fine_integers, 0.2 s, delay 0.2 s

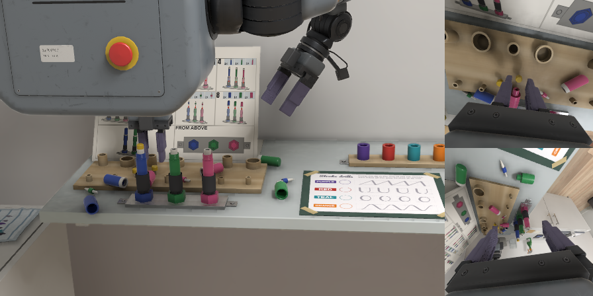R 468 -214 200, -30 54 -79, -88 -48 0, 94. L 494 83 61, 1 -1 -100, 3 -100 1, 30. Base. Camera -1018 -364 621, 93 17 -33, 17 -98 -4
46775,-21427,20033,-23154,13781,7975,9400,49420,8261,6057,31357,433,169,2991,0,0,0

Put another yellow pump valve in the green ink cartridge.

46769,-21429,20029,-23155,13780,7975,9400,49465,8260,3943,31358,430,162,2991,-7,-21,1
